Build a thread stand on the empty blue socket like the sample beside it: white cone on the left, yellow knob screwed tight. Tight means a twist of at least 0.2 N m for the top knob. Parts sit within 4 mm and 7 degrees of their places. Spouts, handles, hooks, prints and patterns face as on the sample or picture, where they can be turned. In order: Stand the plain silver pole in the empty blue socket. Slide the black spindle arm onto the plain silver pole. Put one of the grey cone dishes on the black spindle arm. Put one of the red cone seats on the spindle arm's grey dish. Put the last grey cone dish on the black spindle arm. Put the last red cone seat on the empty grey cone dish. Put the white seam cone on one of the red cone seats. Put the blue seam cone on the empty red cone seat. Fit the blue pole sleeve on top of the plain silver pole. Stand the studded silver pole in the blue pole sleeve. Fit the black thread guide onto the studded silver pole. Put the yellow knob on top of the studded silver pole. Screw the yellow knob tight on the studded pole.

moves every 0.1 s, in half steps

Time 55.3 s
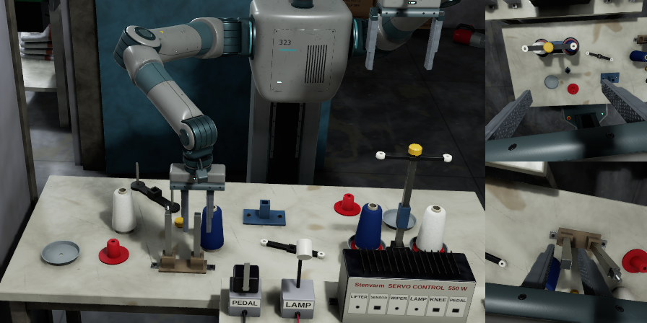C530 R480763619500600500400500500028e439674691 L594662641500600500400500493128e633630708

R501498501500500500472
hold
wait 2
R501478501
R503454503
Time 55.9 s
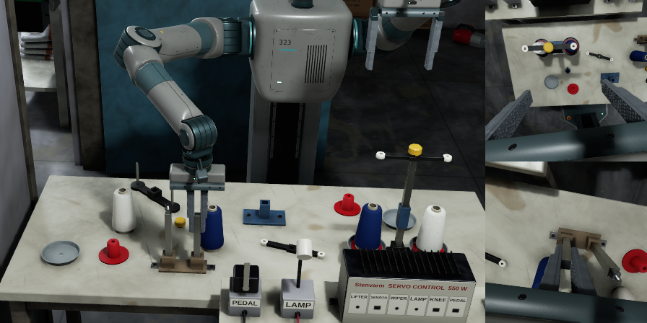C530 R480763619500600500400500500015e439674691 L594662641500600500400500493128e633630708

R503418503
R507394507500504500500e509450510
R516380521500514500500e509436516
R527382535500526500500
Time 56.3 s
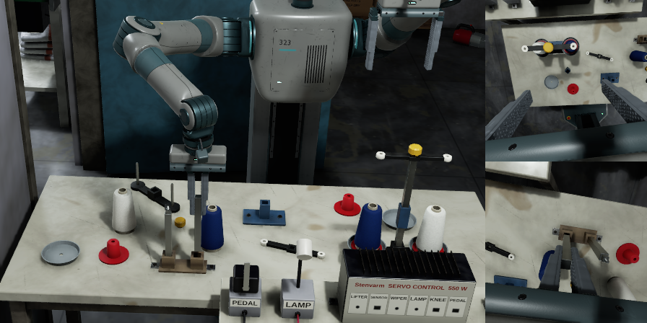C530 R480748620500600500400500502015e439666693 L594662640500600500400500493128e633630708

R539394549500536500500
R544410557501542501500
R547430560501546501500
R548448559500546500500
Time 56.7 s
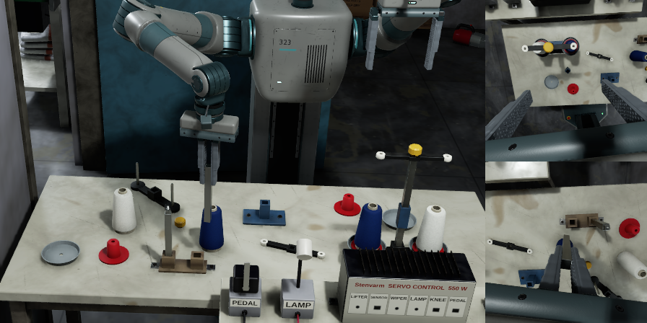C530 R486734627500600500402500522015e438656698 L594662641500600500400500493128e633630708

R548468559501548499500
R548484562501548499500e506468513
R548494562501548499500
R548498562500546500500
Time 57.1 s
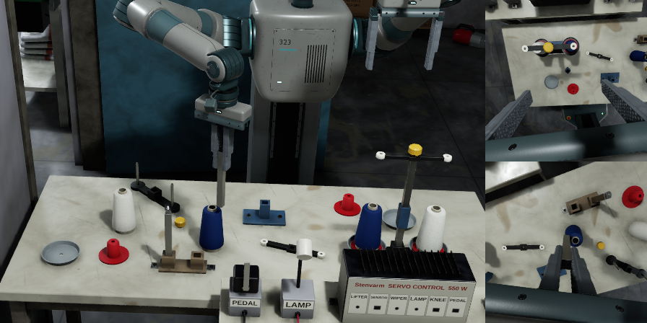C530 R495729638500600500414500551015e438650701 L594662640500600500400500493128e633630707

R549500561500546500500
R548504562500546500500
R547510560501548499500e507496499
R547514560501548499500e506502495
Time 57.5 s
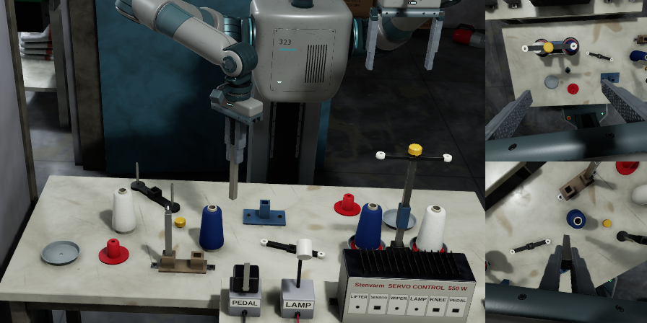C530 R503730648499600499430500572015e440646703 L594662641500600500400500493128e633630707

R547516560501548499500
R547516560500546500500
R548516562500546500500
R548518562500546500500
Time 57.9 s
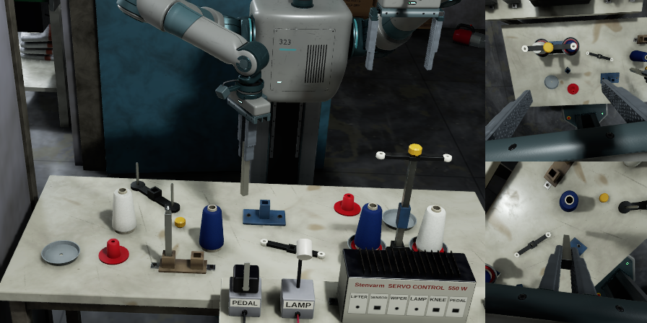C530 R510733657500600500453500588015e441644703 L594662640500600500400500493128e633630707

R548518562501548499500
R547520560501548499500
R547524560501548499500
R547530560500546500500e531500483
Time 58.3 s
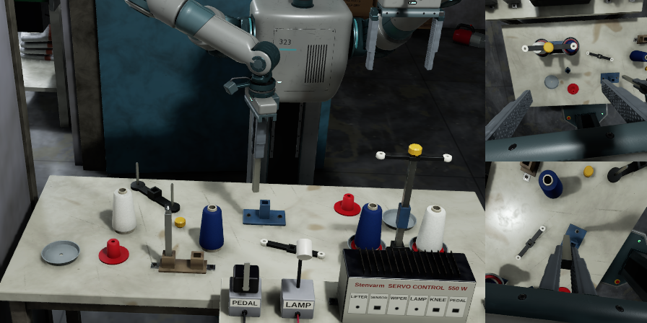C530 R518737667500600500478500598015e446640702 L594662641500600500400500493128e633630707

R544538555500542500500e528510477
R537546547500536500500e528514475
R525550531501524499500e525514477
R513546518e518516478
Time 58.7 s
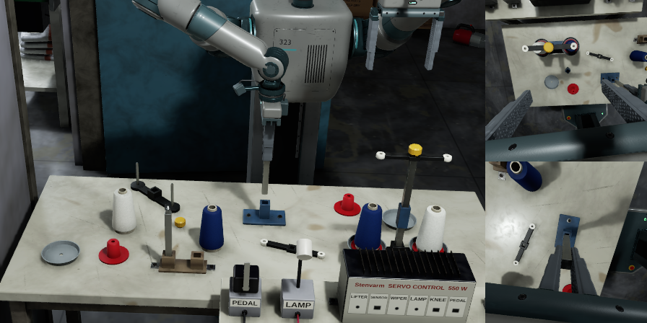C530 R524744675499600500500500600015e451641699 L594662640500600500400500493128e632630707

R505530509e508516485
R501516504500502500500
R500504503
hold
